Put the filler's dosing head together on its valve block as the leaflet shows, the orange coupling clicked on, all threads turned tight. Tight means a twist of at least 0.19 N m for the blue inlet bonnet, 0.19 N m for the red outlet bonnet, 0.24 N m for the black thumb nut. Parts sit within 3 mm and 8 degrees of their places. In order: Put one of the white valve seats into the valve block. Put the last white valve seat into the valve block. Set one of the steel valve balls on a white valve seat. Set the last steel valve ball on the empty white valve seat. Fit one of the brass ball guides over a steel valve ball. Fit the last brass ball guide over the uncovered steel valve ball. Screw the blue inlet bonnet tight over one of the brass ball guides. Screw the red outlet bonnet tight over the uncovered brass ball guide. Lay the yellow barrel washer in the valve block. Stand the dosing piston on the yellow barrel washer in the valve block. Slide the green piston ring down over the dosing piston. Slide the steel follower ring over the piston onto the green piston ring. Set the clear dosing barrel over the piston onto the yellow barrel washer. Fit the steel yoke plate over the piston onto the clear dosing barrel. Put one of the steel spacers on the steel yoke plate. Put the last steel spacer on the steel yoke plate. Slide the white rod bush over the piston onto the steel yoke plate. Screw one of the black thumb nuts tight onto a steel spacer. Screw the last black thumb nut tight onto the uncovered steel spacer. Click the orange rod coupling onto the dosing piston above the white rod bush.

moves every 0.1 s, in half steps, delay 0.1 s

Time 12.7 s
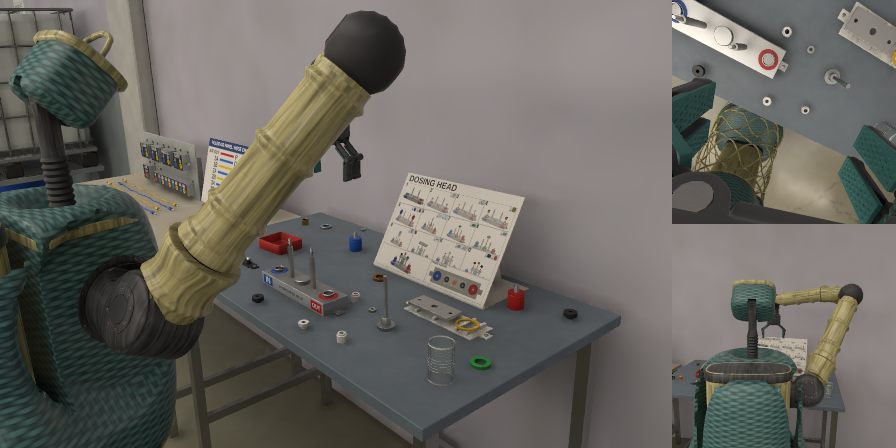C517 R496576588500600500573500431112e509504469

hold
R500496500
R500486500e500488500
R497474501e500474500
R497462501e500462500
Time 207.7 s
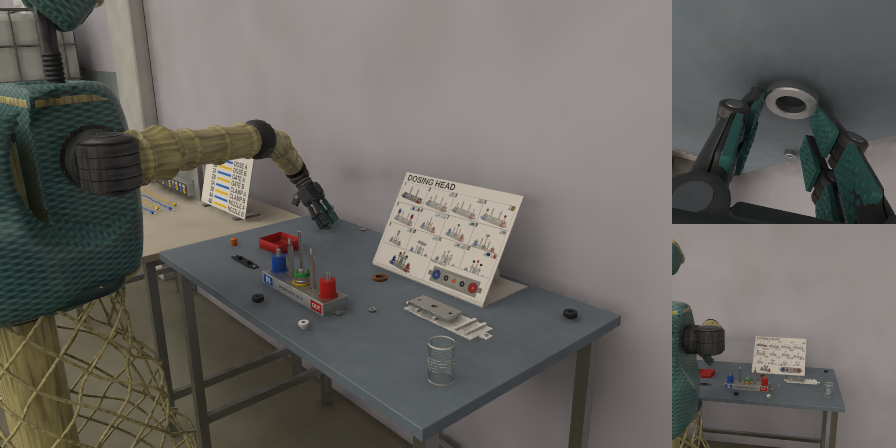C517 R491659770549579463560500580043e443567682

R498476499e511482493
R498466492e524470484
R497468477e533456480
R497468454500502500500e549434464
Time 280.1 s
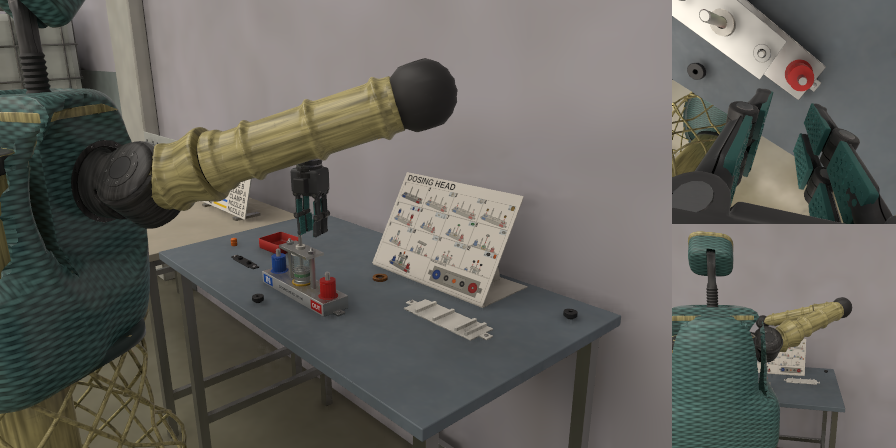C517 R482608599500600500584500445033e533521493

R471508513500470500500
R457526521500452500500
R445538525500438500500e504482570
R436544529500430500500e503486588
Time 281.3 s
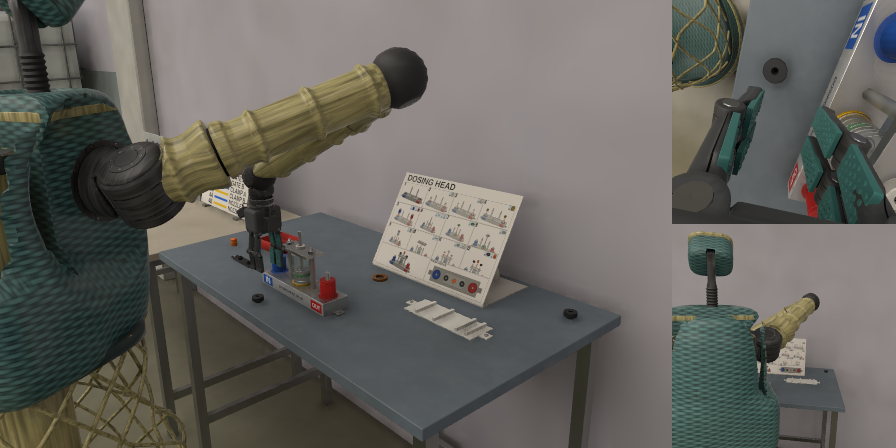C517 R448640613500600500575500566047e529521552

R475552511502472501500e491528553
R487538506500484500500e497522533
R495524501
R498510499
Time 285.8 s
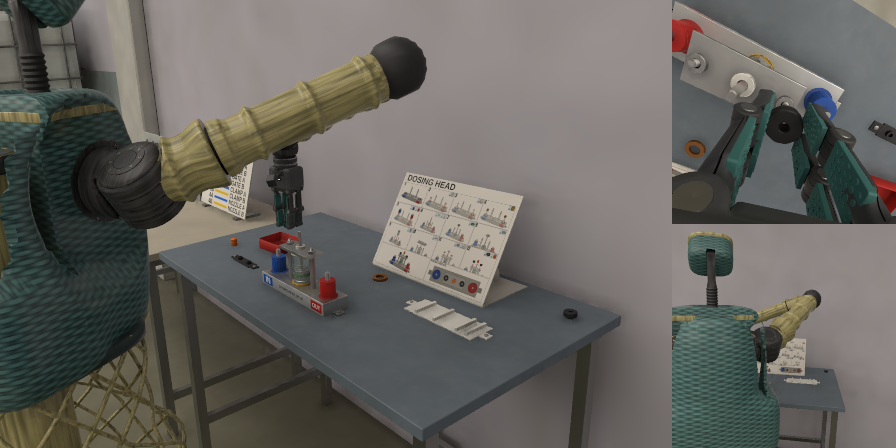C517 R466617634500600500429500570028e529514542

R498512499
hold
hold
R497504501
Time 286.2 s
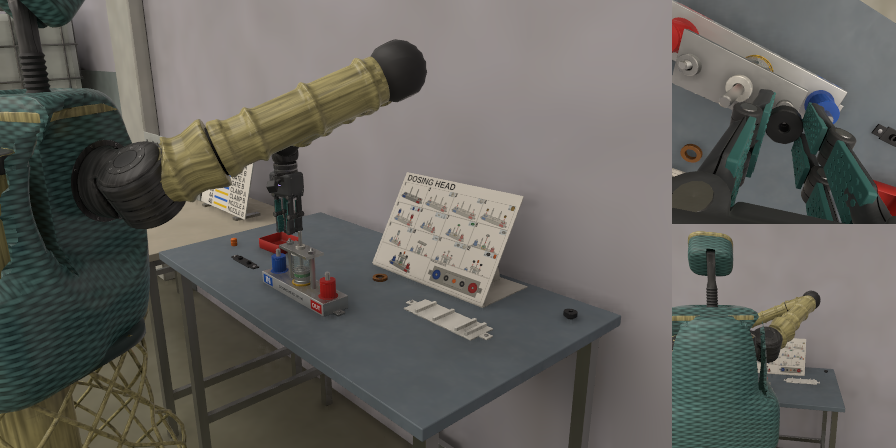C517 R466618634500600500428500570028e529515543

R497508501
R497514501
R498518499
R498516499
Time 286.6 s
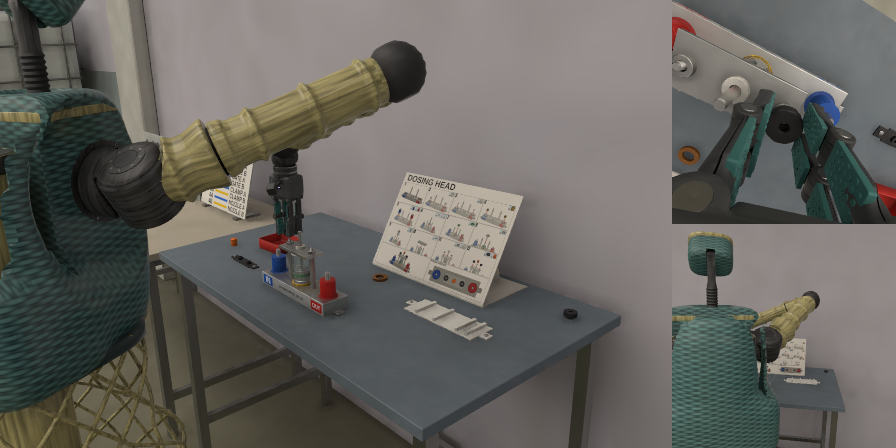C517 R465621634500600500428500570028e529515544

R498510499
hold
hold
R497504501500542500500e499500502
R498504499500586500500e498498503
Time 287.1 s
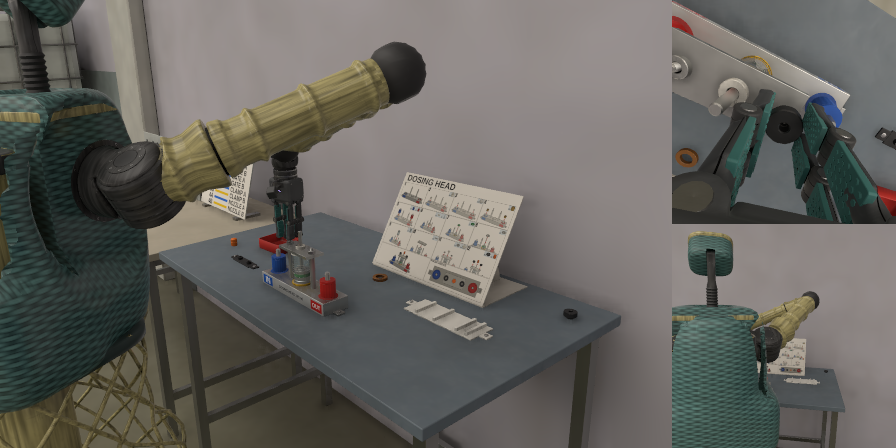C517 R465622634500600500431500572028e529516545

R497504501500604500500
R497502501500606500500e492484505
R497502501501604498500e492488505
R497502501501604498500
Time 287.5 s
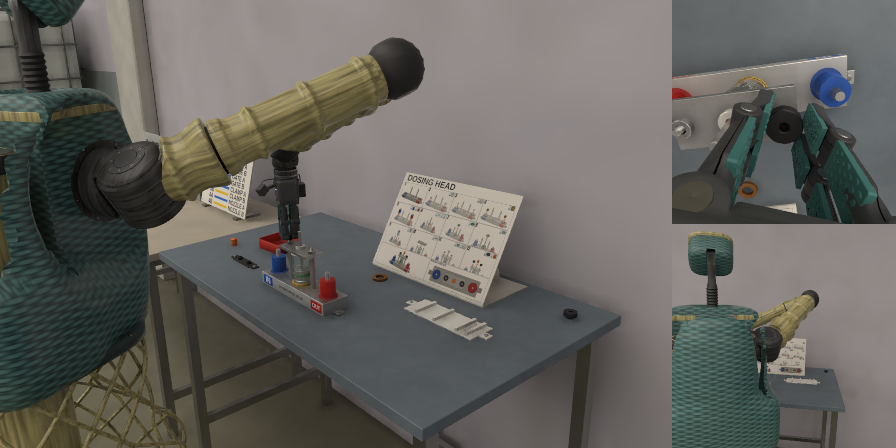C517 R465622634500600500499500600028e528513545

R499502502500606500500e493486508
R499502502500606500500
R499502502501606498500e491484507
R499502502498604499500
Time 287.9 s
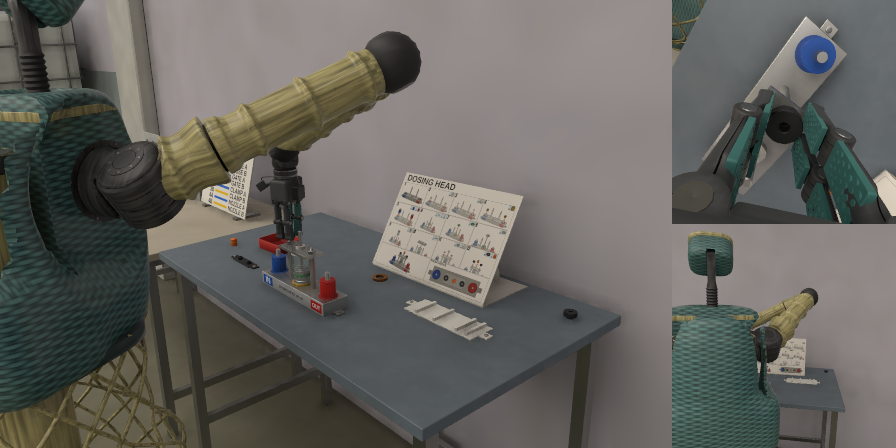C517 R465622634500600500569500572028e526509546

R499502502500604500500e489480507
R499502502501604498500e490482508
R499502502501606498500
R499502502501606498500e488480509
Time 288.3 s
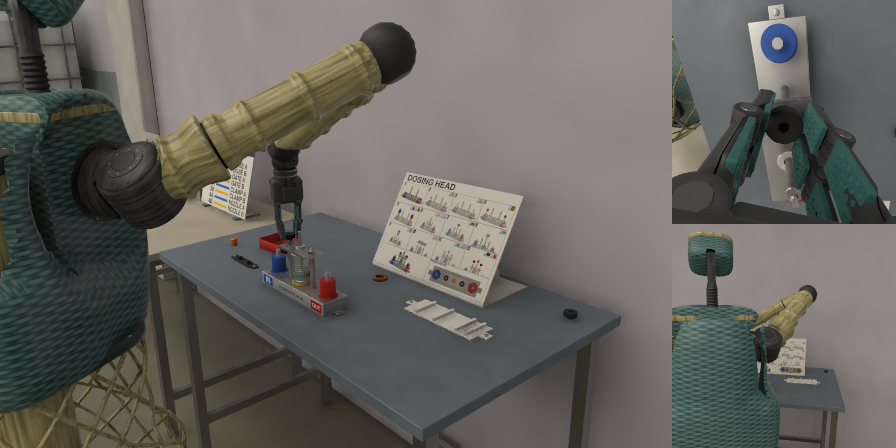C517 R465622634499600500600501503028e524505547

R501502503499604497500
R501502503499604497500e486478512
R501502503499604497500
R501500503499604497500e483472513
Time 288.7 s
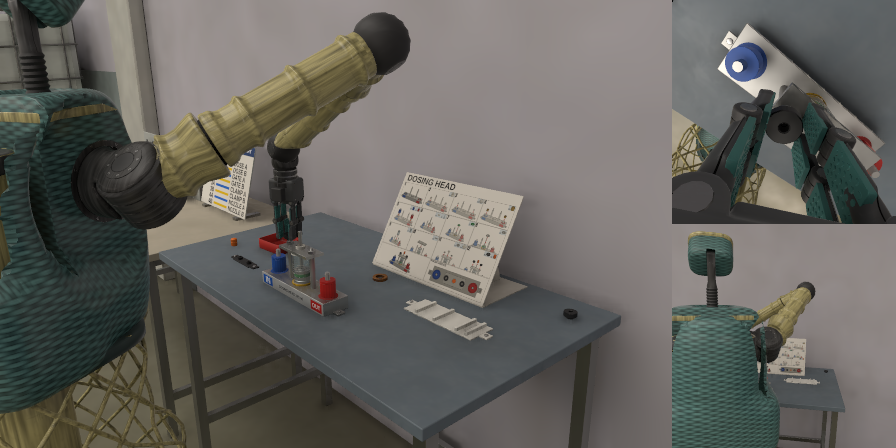C517 R465622634499600500574501432028e521500549

R501500503499604497500
R501500503499606497500e479472515
R501500503499606497500
R502500501500606500500e473464514
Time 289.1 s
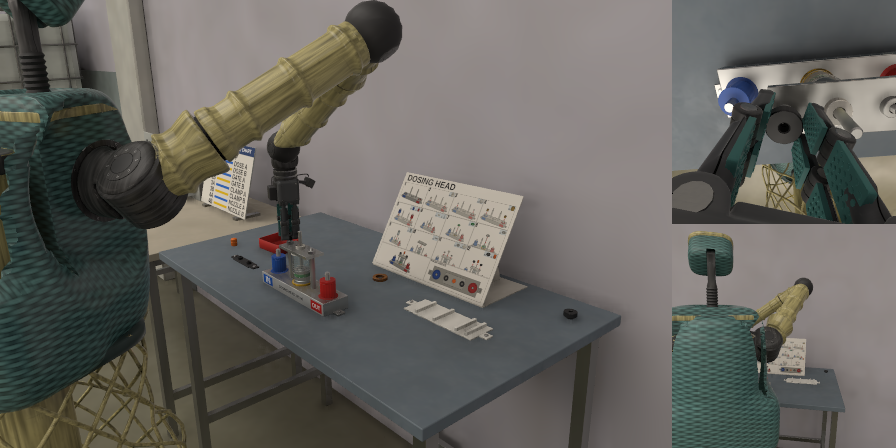C517 R465623634500600500505500400028e517494551

R502500501500602500500e472466516
R502500501498568499500
R502500501498532499500e491492507
hold
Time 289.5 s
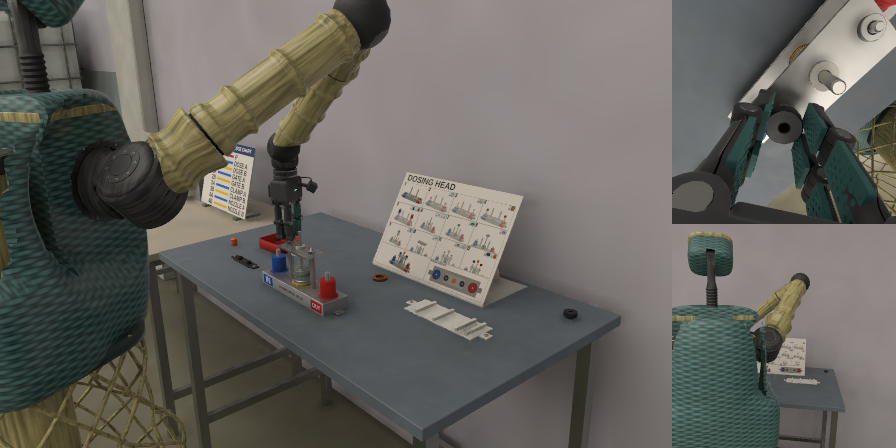C517 R465623634499600500448500414028e513489553

hold
hold
R502500501500500500510
hold
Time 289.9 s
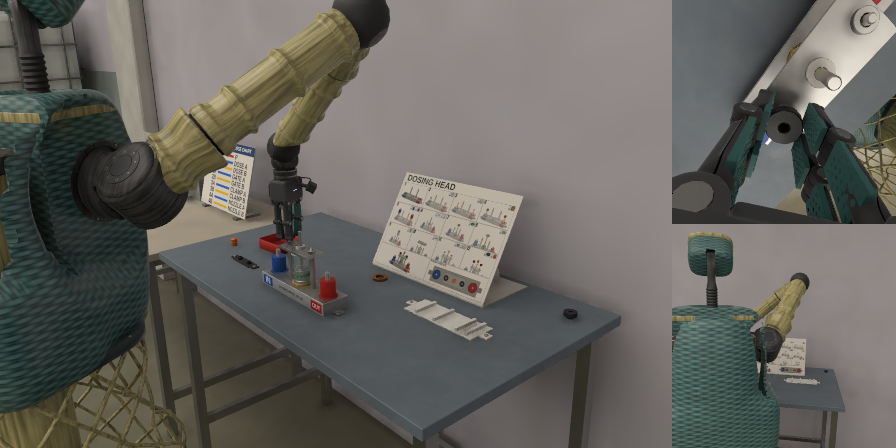C517 R465623634499600500446500416028e513490553

hold
hold
hold
hold
hold
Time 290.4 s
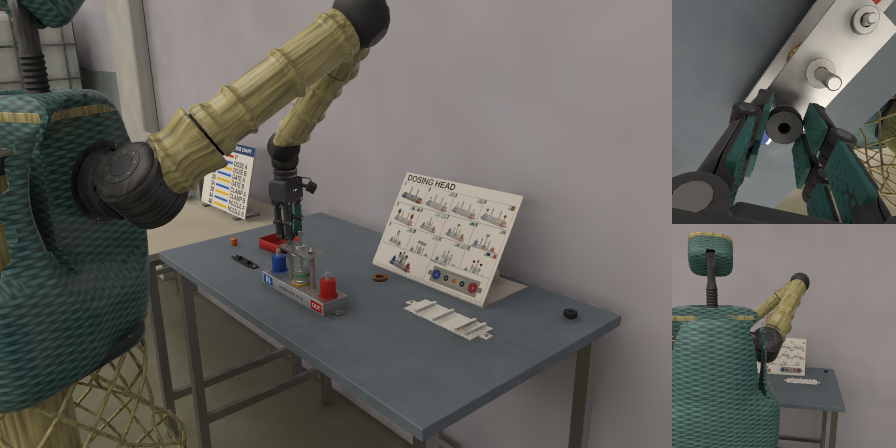C517 R465623634499600500446500416036e513489553

hold
R497500501500492500500
R497500501500476500500
R500500500500448500500e512516496
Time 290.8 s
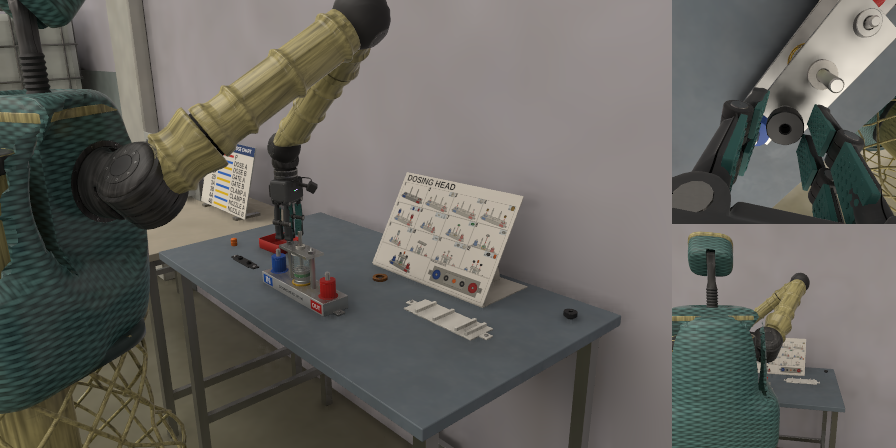C517 R465623634499600500453500412038e513490553

R500500500500418500500e522528490
R500500500500402500500e525534489
R498500499500396500500e523532488
R498500499500394500500e519528488
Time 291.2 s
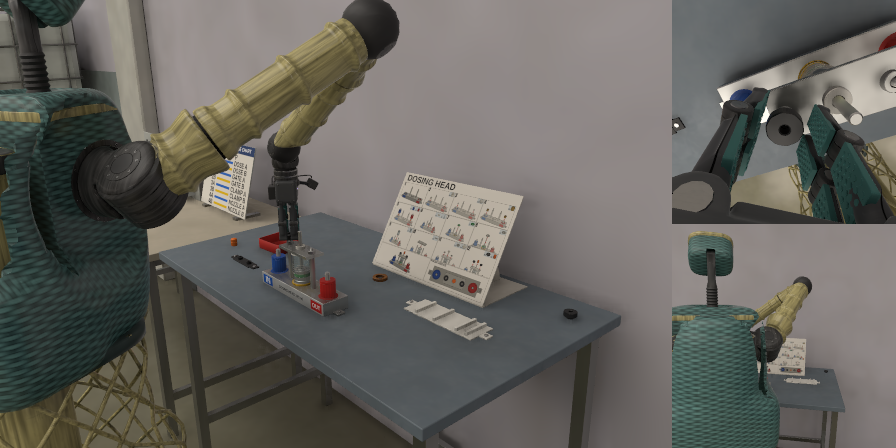C517 R465623634500600500518500402038e518496551

R497500501500392500500e518528490
R498500499500392500500e517530491
R500500500500394500500e517526491
R500500500500394500500
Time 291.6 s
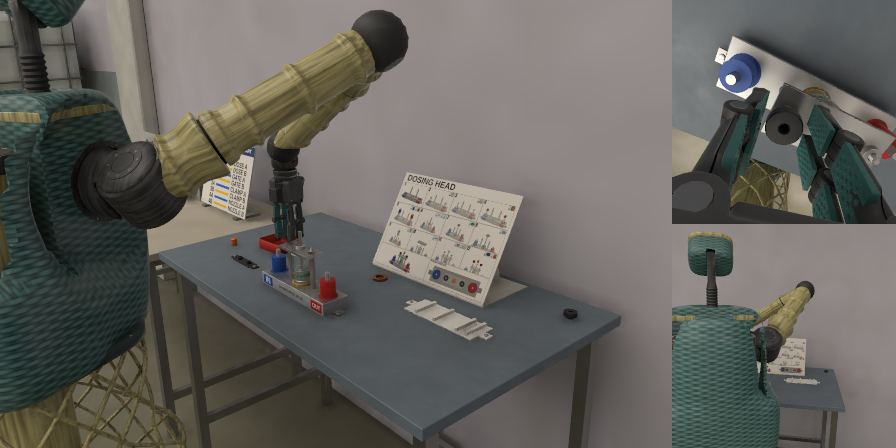C517 R465623634500600500583500445038e522502549

R499500502500394500500e513524494
R497500501500394500500
R500502500499396502500e511522493
R500500500499394502500e511522493
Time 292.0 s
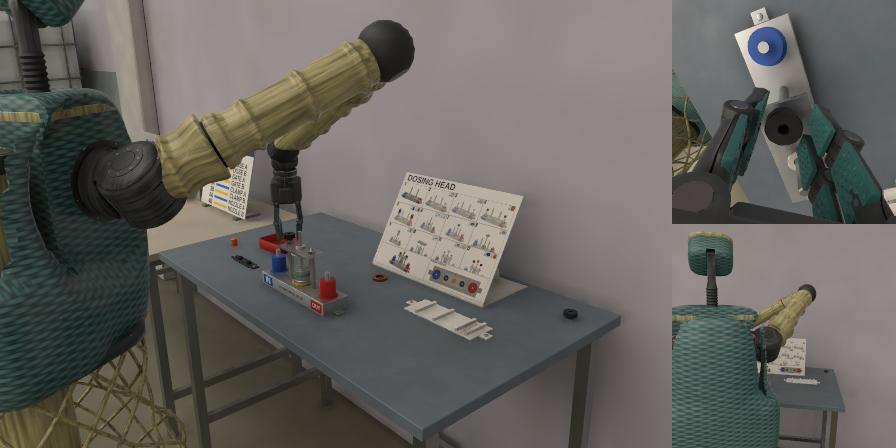C517 R465623634500600500598500520038e525507547

R500498500500394500500e511522493
R498500499500394500500e509520496
R497500501500394500500e509520496
R499500502500394500500
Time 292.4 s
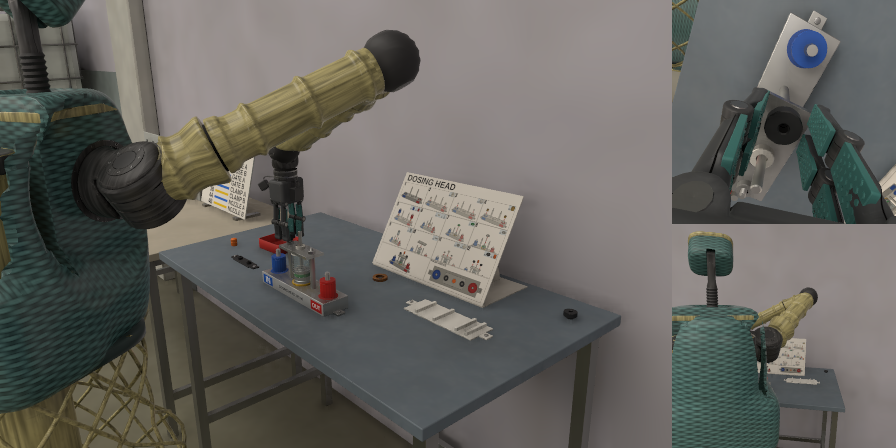C517 R465623634500600500555500584038e527511546

R498500499500394500500e508516495
R498500499500396500500
R500500500500396500500e508518495
R499498502499398502500
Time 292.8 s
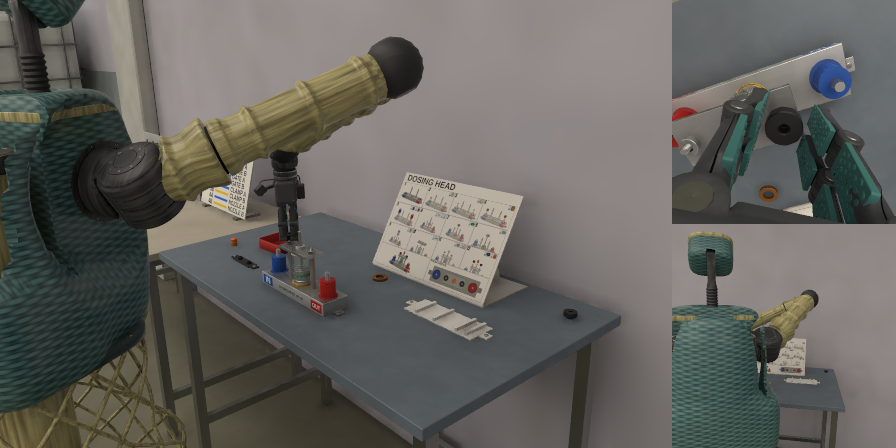C517 R465623634500600500479500598038e528514545

R497500501499400502500e508516495
R498500499500398500500
R498500499500398500500e508514495
R500498500500400500500
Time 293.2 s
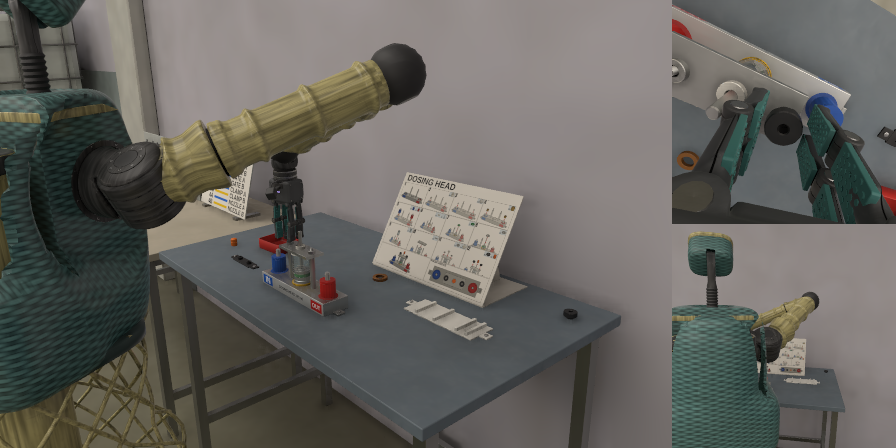C517 R465623634500600500423500564038e529516545

R500502500499400502500e505512496
R499502502499406502500
R499500502500440500500e504510498
R499498502500474500500
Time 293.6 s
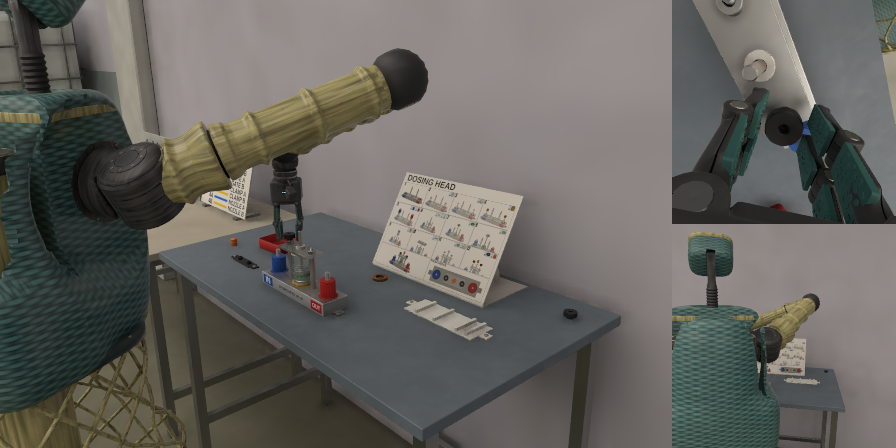C517 R465623634500600500400500501038e530519544

R498500499500492500500
hold
hold
R500498500500500500485
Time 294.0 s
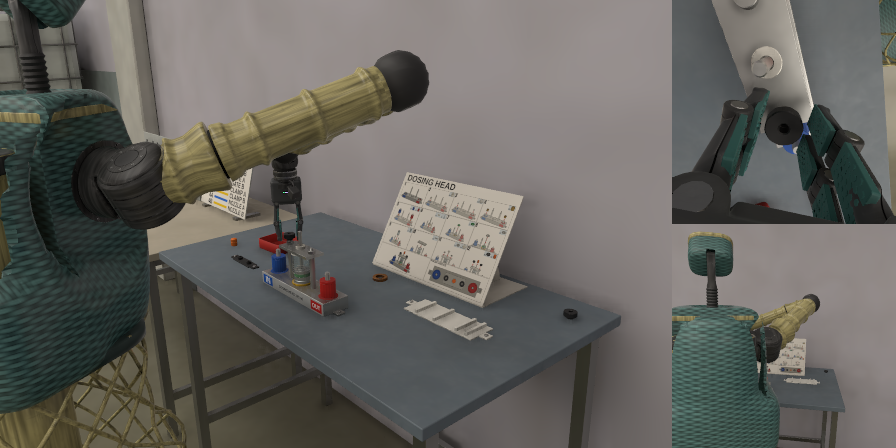C517 R465623634500600500400500494038e530520544

hold
hold
hold
R500500500500510500500
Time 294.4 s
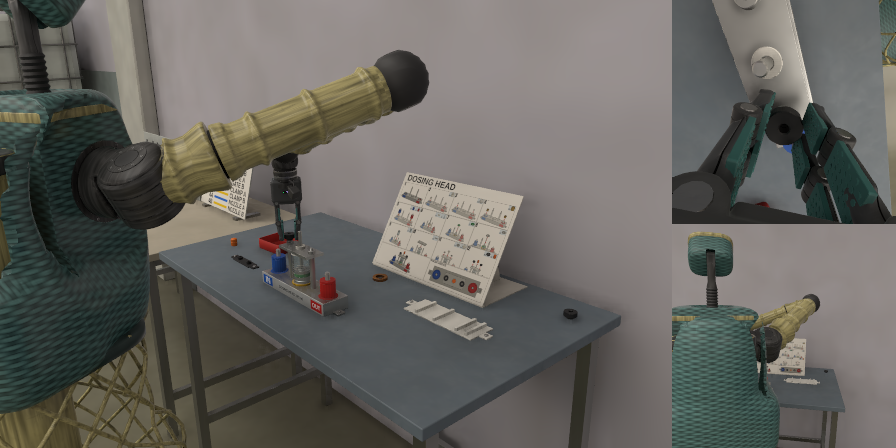C517 R465623634500600500400500494028e530520544

R500500500500548500494
R500500500500584500500e496492502
R499500502500602500500e499496502
R500500500501604498500
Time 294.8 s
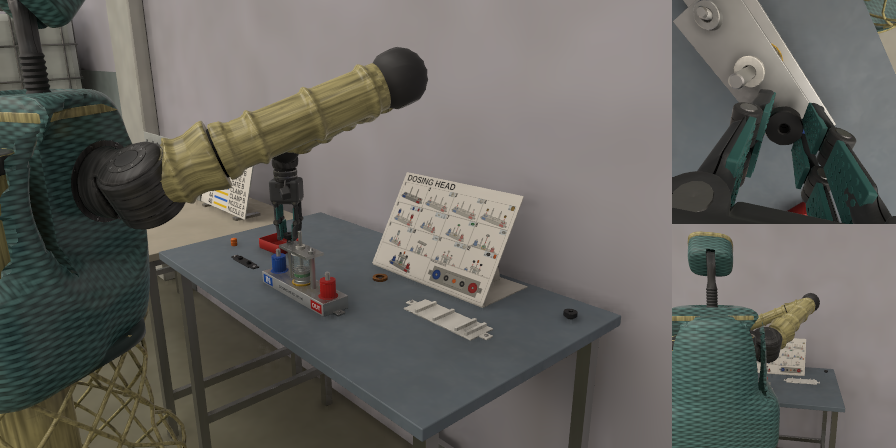C517 R465623634500600500407500536028e530518544

R497500501501604498500e495488504
R499500502501604498500
R500498500501604498500e492484505
R499498502499604497500
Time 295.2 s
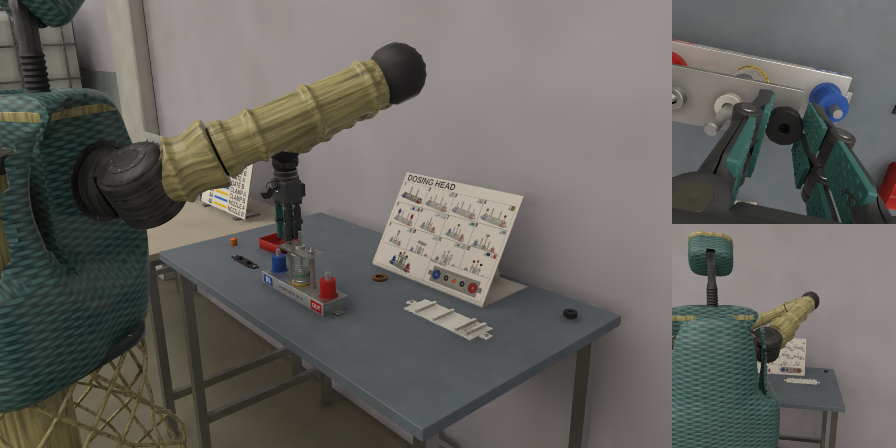C517 R465623634500600500467500594028e529515545

R499498502499604497500e494486506
R499498502499604497500
R499498502500604500500e490480505
R499498502500604500500e490480505
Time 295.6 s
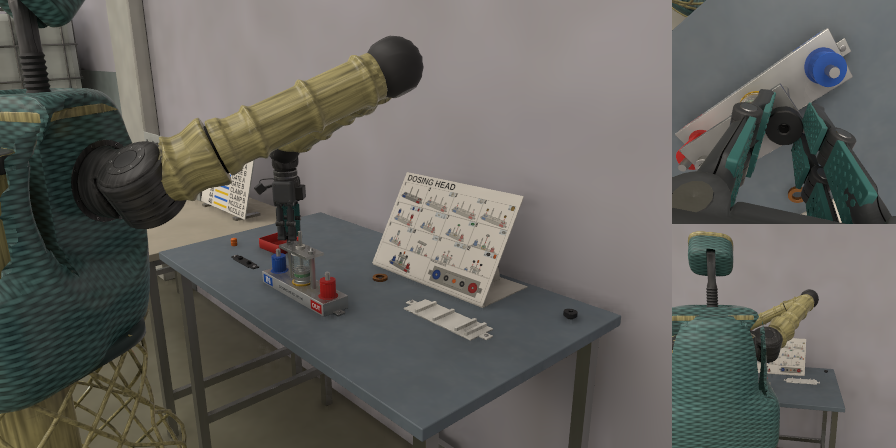C517 R465623634499600500543500590028e527512546

R499498502499604497500e491484507
R499498502499604497500
R499498502500606500500e489478507
R499498502500604500500e491482507
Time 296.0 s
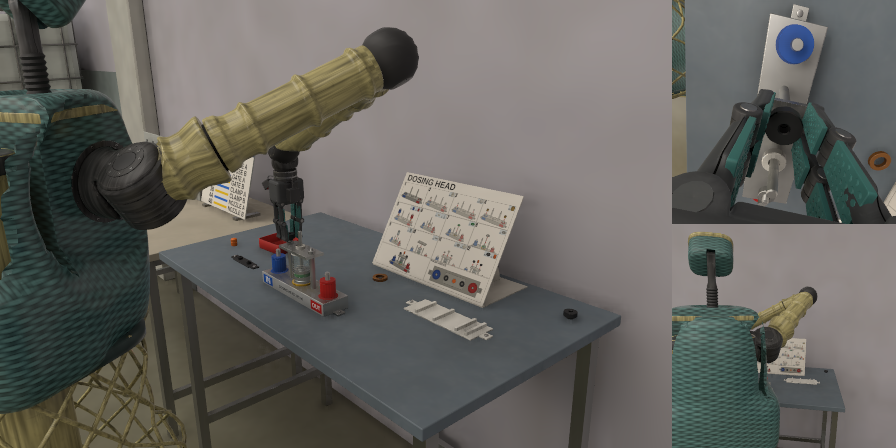C517 R465623634500600500594500534028e525508547

R499498502499604497500e490482508
R499498502501604498500
R499498502501604498500e487476506
R499498502501604498500
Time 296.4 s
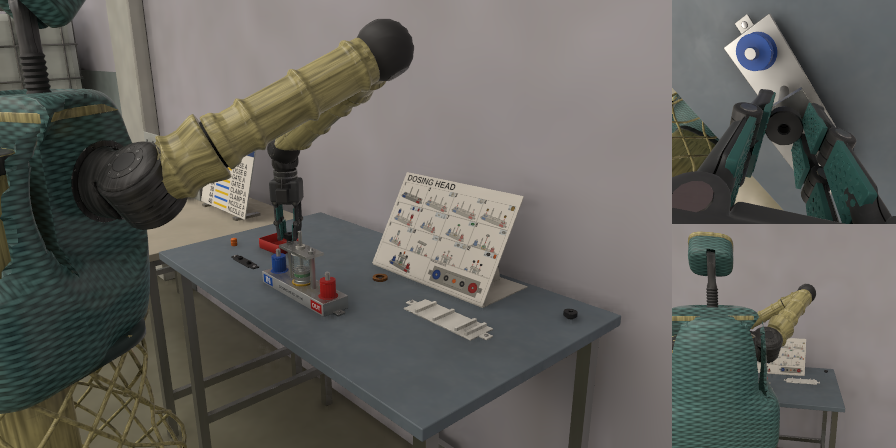C517 R465623634500600500591500458028e523504548

R501498503501604498500e485474510
R501496503499604497500e485476510
R501496503499604497500
R501496503499604497500e478468513
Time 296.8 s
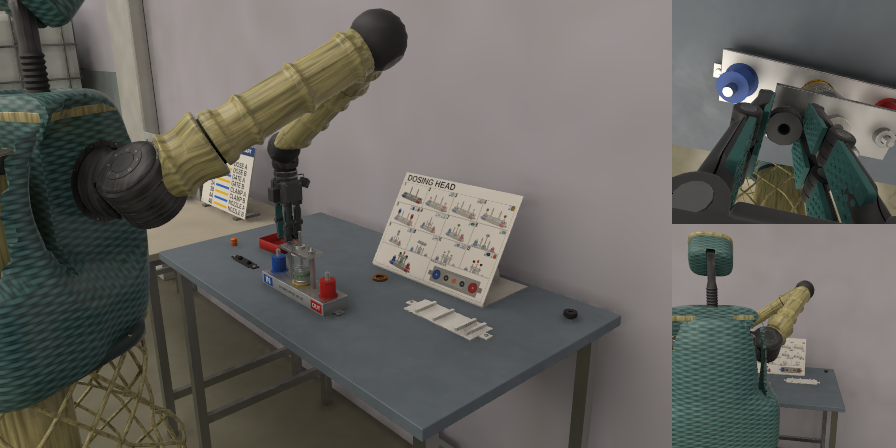C517 R465623634499600500536500407028e520499550

R501496503499604497500
R502496501499606497500e476466513
R502496501499602497500
R502496501498570499500e482476510
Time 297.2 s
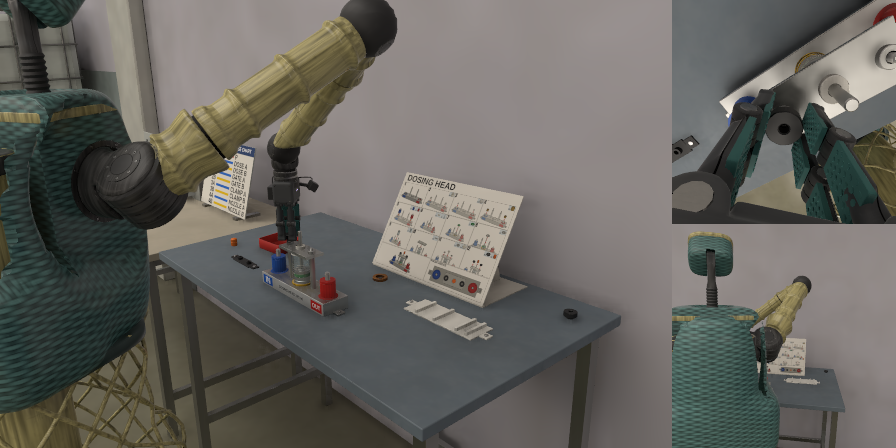C517 R465623634499600500461500408028e515492552

R501496503498528499500
hold
hold
R502496501500504500500
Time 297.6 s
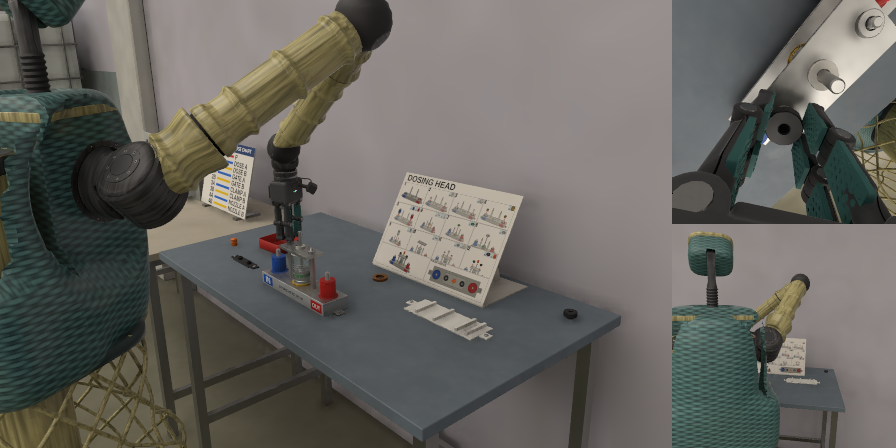C517 R465623634500600500449500414028e514491553

R502496501500508500500
R502496501498506499500
hold
hold
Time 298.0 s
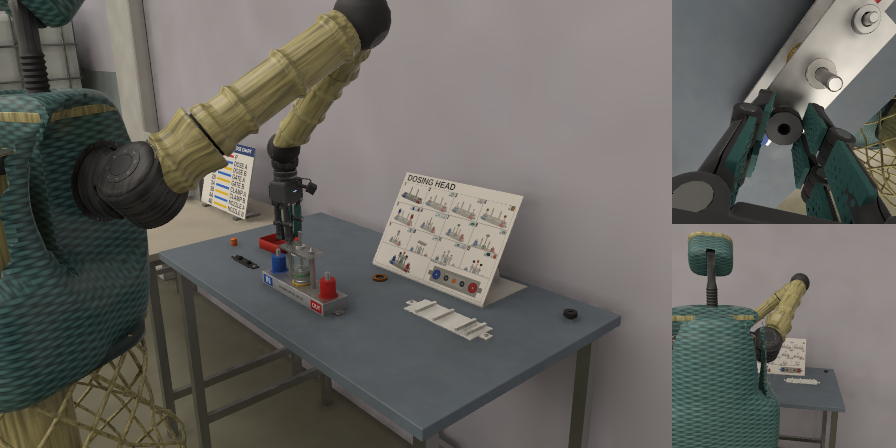C517 R465623634500600500446500416028e513490553

R502496501500500500510
hold
R500496500498498499500
hold
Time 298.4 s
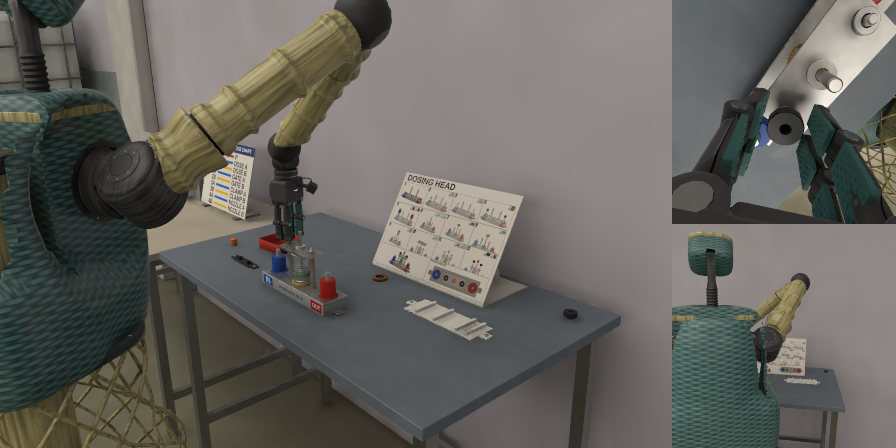C517 R465623634499600500445500416038e514490553

R497500501500490500500
R499502502500476500500e509512496
R500502500500450500500
R500502500500420500500e521526489
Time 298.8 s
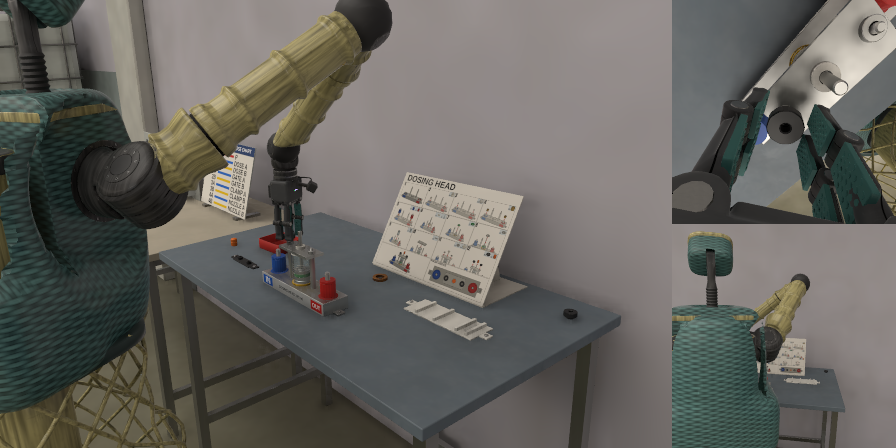C517 R465623634500600500463500407038e515492553

R498500499500400500500e524532487
R498500499500394500500e523532488
R500500500500394500500e521530489
R498502499499394502500
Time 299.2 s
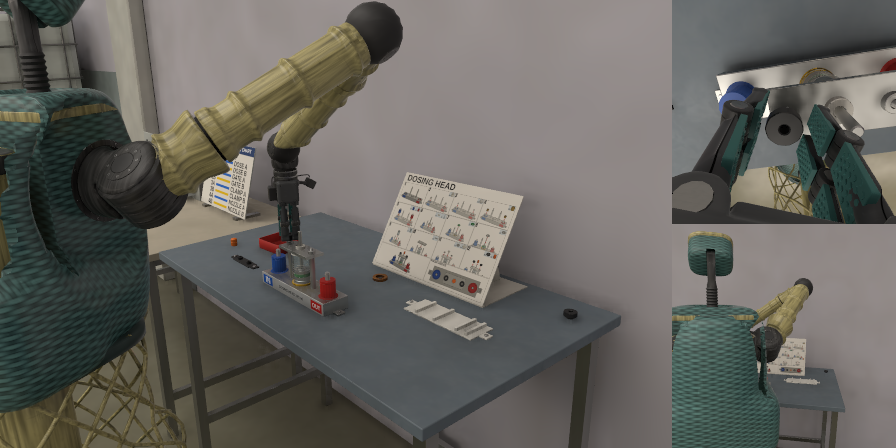C517 R465623634500600500538500407038e520498550

R497500501499394502500e517528491
R499498502500392500500e517528491
R500500500500392500500
R498500499500394500500e511522493
